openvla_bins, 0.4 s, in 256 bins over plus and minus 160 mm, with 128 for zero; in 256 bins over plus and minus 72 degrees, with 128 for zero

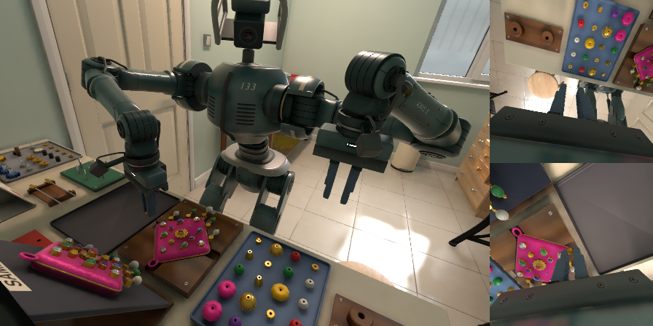R -229 111 570, -8 88 46, -74 -36 57, 11. L 169 57 438, -8 88 47, -89 -28 37, 20. Base. Camera 451, 7 -88 -46

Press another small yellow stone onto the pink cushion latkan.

191 141 131 129 110 119 0 128 128 128 128 128 128 46 128 128 128
